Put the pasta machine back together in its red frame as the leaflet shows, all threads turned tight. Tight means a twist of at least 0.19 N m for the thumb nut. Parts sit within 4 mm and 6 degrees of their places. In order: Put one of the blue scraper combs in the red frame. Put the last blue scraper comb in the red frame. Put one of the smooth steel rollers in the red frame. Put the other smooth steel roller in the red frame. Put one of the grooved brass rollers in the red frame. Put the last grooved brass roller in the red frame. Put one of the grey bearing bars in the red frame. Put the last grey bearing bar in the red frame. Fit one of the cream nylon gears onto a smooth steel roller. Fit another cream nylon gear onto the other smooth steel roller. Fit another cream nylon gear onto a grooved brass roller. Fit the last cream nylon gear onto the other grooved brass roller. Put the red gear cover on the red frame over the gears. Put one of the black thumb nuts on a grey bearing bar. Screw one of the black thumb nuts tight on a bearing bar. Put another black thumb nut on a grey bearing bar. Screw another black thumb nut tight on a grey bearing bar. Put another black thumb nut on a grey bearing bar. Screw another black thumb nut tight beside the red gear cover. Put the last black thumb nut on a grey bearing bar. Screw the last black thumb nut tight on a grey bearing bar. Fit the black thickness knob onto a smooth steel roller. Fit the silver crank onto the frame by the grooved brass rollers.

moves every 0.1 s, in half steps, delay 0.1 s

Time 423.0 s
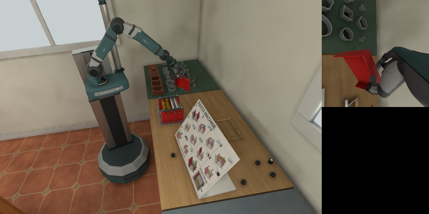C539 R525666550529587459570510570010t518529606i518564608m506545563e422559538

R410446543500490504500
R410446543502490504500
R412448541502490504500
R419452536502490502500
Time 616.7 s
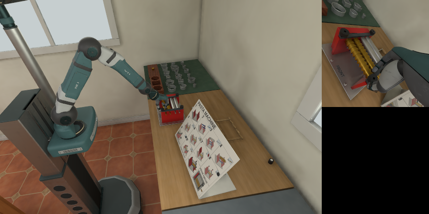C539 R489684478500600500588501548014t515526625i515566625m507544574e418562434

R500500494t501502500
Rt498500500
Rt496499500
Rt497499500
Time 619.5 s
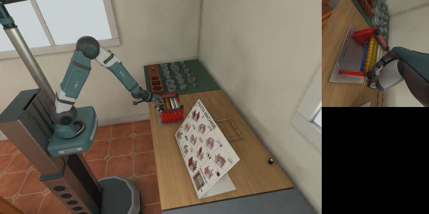C539 R488685477546586479541500591015t515525624i515568625m507544574e417562437

hold
hold
R501500502
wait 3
Rt501505500i500496500
hold
Rt500505500i500496500
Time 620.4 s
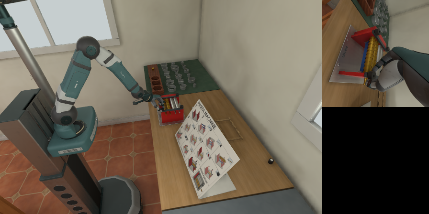C539 R488685477546586479541500591014t515526624i515567625m507544574e417562437

Rt500499500i500495500
Rt500499500
Rt501507499i501495499
Rt502521494i503484494m500500498
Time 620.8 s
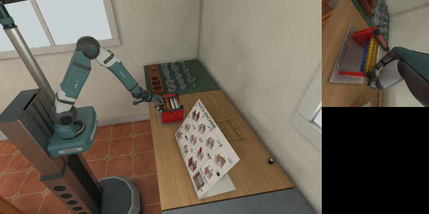C539 R488685477546586479541500591012t515527625i515563626m507544574e417562437

Rt504533487i505473487m500500497
R500500500503504503500t504536484i506470484m500500497
R502500499506512511500i505469485m500500497
R504498501510520518500m500500497
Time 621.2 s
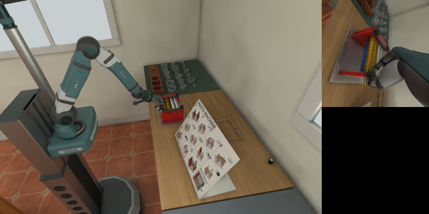C539 R488685477545587479542500591008t515530624i516561625m507544571e417562437

R506496500512526521500m500500497
R506498500512526521500t506535485m500500497
R506498498513526519500
R504498499509520514500t508535484m500500497
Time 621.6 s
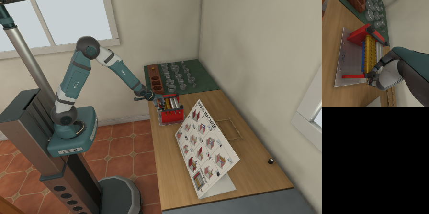C539 R489685477529594480556500583008t512530624i517561625m507544568e417562436

hold
R501498497501502502500t511535484m500500497
hold
hold
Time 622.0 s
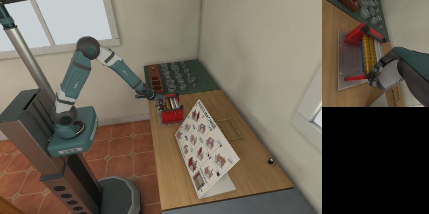C539 R489685477522596482563500578008t511530624i517561625m507544564e417562436

R503498497504508505500t511536484i504471485m500501499
R503498497508516510500
R503498497510520511500t512536484
R503498497510518509500
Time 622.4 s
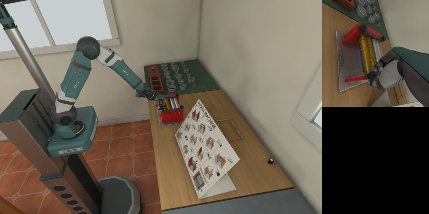C539 R489685477517597484568500573008t510530624i517560625m507545563e418562436

R503498497506512506500
Rt515536484i504471486
hold
Rt517536483i504472486
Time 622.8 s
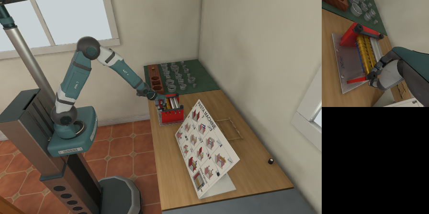C539 R489685477512598487573500568008t509530624i517560625m507545563e418562435

hold
R503498497501506504500
R503498497504510505500
R502498495506514506500t518537483i505472487
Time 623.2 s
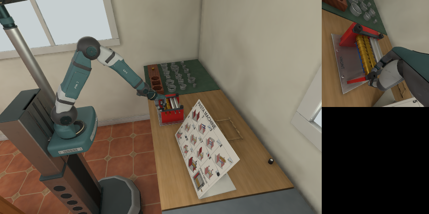C539 R489685477511599488574500567008t509529624i517560624m507545563e418562435

R502498495506514506500
hold
hold
R502500495503508503500
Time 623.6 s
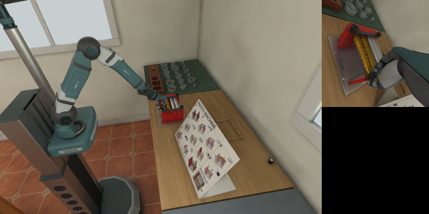C539 R489685477507599491578500562008t510529624i516561625m507545563e418562435

R502500495506512504500
R502498495508514504500t519537482i506473487
R502500495506512504500
R502500495504510505500
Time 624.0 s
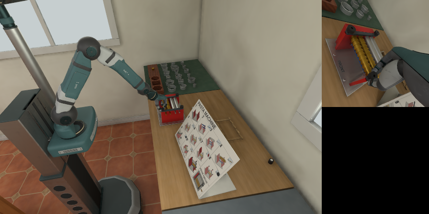C539 R489685477504600494582500557009t511529624i516561625m507545563e418562435

Rt513535483
Rt492517493i506472486
R494498487500500500500t490500502
hold
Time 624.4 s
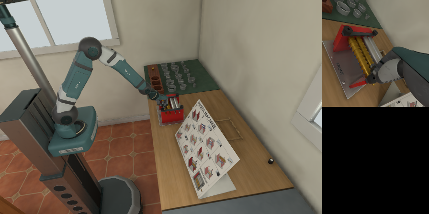C539 R490685478503600496584500554000t527561612i517554623m507545563e419562435

Rt492501501i505474487
Ri505474486
hold
Rt492502499
Rt492495503i504481490m500501498
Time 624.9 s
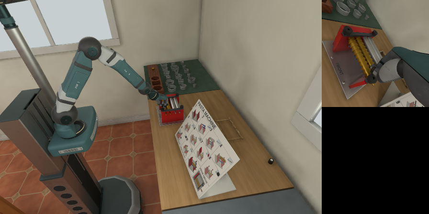C539 R490685478503600496584500554000t527561613i517554623m507545563e419562435

Rt491489506i502488494m500501497
Rt490482509i500495497
Rt490476510i499503500m500501498
Ri499502500m500499502
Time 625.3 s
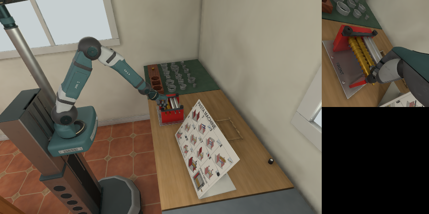C539 R490684478503600496584500554000t526555616i516557624m507546560e419562435

Rt492486506i500494498
R494490489t492485507i500495499
R492472490498498501500t491478507i500503500m499500505
R492468490497494497500t490470508i499511501m500497508
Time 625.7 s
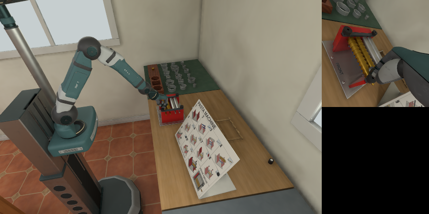C539 R490683478503600495584500554000t525553617i516558624m507545562e418562435

R494480494494490496500t492473506i499513501m500499510
R499494503494488494500i499510501
R501500504494486494500m499501504
R497500499493486492500m499500502
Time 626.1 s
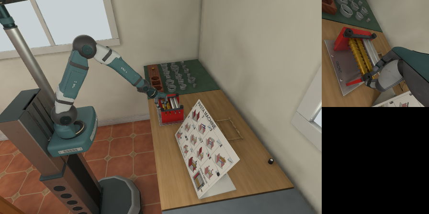C539 R489680477507599492580499560018t516524624i515570625m507543572e415559433

R497500499493488492500m500500502
R498500501494488494500
R499502503494488494500
R498500501494488494500
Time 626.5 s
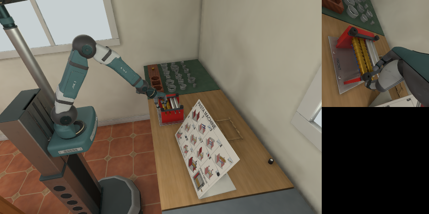C539 R489680477514598488573498568019t515523625i515571625m507543574e415559433

R498500501493488492500
R498500501493486492500
R498500501494488494500
R498500501494488494500
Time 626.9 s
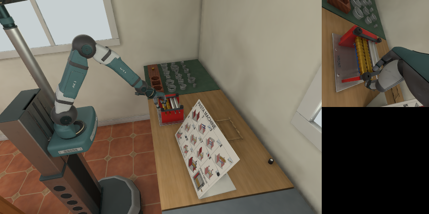C539 R489680477520597485567498574019t515523625i515571625m507543574e415559434

R498500501493488492500
R496500501493488492500
R496500501493488492500
R498502501493488492500
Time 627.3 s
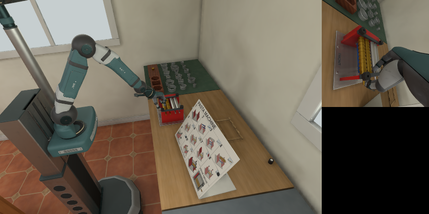C539 R489680477528594482559498581019t515523625i515571625m507543574e414559434

R498502501494488494500
R498500501494488494500
R498500501493488492500
R500500500494492496500
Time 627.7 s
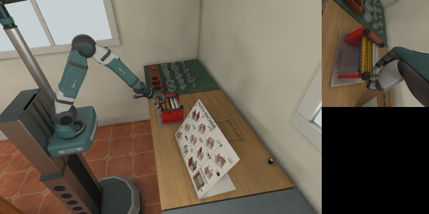C539 R488680477534592480553499585019t515523625i515571625m507543574e414559434

R500500500497496499500
hold
hold
hold
R500510500
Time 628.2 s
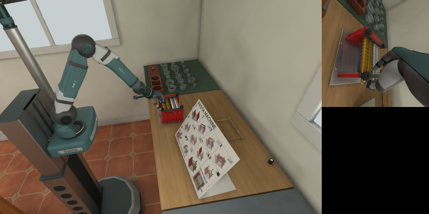C539 R488680477535591479550500586019t515523625i515571625m507543574e414559434

R500520500
R500524500
R500522500
R499514498
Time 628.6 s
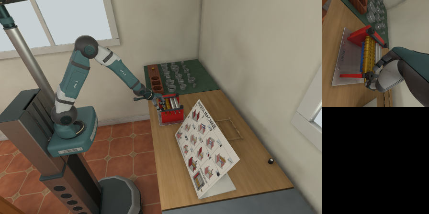C539 R488684477535591479550500586019t515523625i515571625m507543574e416561436

hold
hold
hold
R500500500498494494500t500504499i500498499
R498502501493488487500t500512498i501489498m500500498
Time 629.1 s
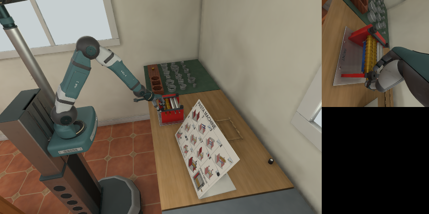C539 R489685477536591479550500586019t515523625i515571625m507543574e417562436

R496502499493484486500t500505499i500496499m499500500
R496500499493486487500t501513497i502488497m500500498
R498500501495492493500t500496501i499504502m500500501
Ri499505502
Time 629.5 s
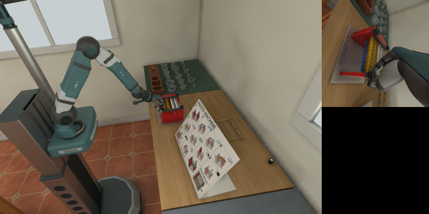C539 R488685477545587479542500591010t515529624i516564624m506543573e417562437

Rt499495501i498507502
Ri500502500
R500500500t500506500i500494500
hold
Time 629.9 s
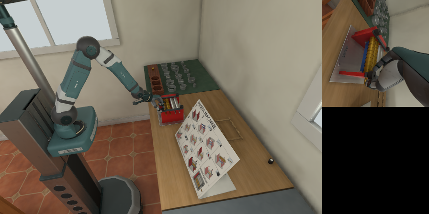C539 R488685477546586479541500591017t515525625i515570626m506543574e417562437

Ri500494500
Rt500501500i501493500
Rt500507498i501492498
Rt502520494i504480493m500500498
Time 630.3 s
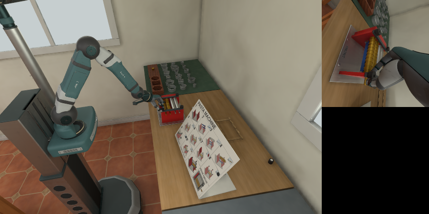C539 R488685477546586479541500591010t515528625i515563626m506543574e417562437

Rt504532487i506470486m500500497
Rt504536484i506467483m500500497
Rt504536484i506467483m500500497
R502498499505508507500m500500497
R504498501510518516500m500500497
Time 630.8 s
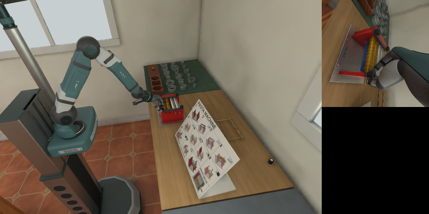C539 R488685477546586479541500591007t516530624i516561626m507544571e417562437

R504498501512524521500m500500497
R506498498512526521500
R506498498513524519500m500500497
R504498499512522515500
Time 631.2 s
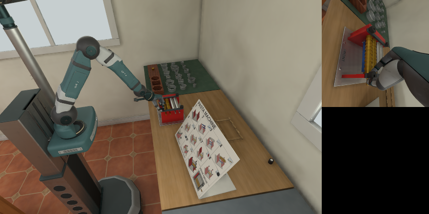C539 R489685477531593480554500584007t513530624i516561625m507544567e417562436

R504498499508514510500t508536484m500500497
hold
hold
R503498497504508505500t510536484i506468484m500501498
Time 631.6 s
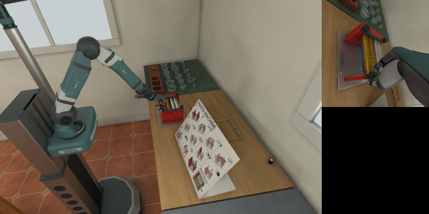C539 R489685477522596482563500578007t511530624i516560625m507544564e418562436

R503498497508516510500
R505498496510520511500
R505498496510518509500
R503498497506512506500
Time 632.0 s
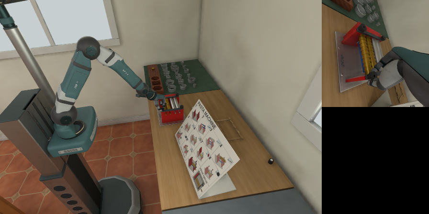C539 R489685477516598485570500572008t510530624i516560625m507545562e418562435

Rt514536484i506469484
hold
hold
R502498495501506504500
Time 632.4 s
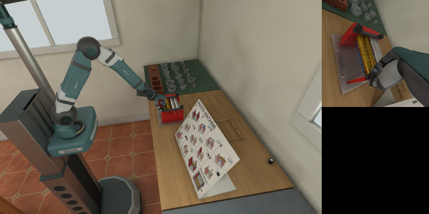C539 R489685477513598487573500568008t509530624i516560625m507545562e418562435

R502498495504510505500
R502498495506512506500t516537483i506470485
R502498495506512506500
hold
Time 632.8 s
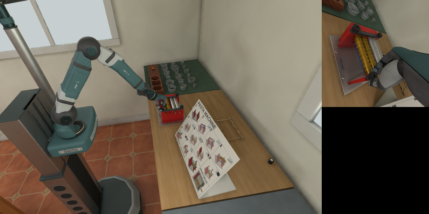C539 R489685477509599490577500563008t509530624i516560625m507545562e418562435

R502498495501504502500
hold
Rt518537483
Rt515529490i504477490
Rt505510498i501492498
Rt500499500i500501500
Rt500497500i500503500
Rt501496500i500505500
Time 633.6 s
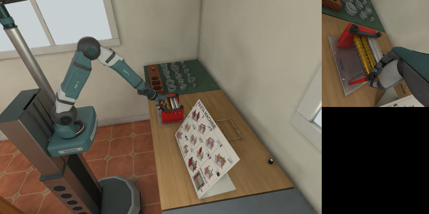C539 R489685477507599491578500562010t508528624i516561625m507545562e418562435

Rt505493500i500509500m500499505
Rt505496500i499509500m500499506
Rt505499500i499504500m500500506
R500498500t503502500m499500506
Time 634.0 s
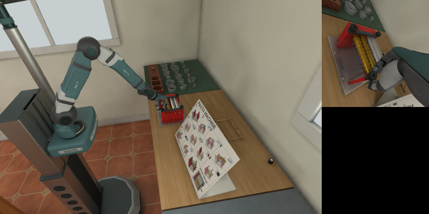C539 R489685477507599491579500562019t512522624i516570625m507544566e418562435

R500484500i500498500m499500506
R499468498m500500502
R492452494m500500502
R482446490t501500500m500500502
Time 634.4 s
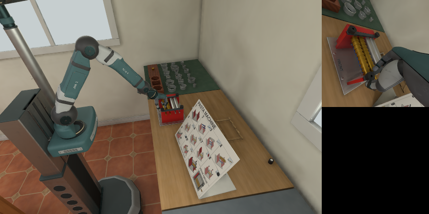C539 R489681477507599491579500561018t514524624i515570625m506544572e416560434

R466458480m500500502
R457476475
R470490481
hold
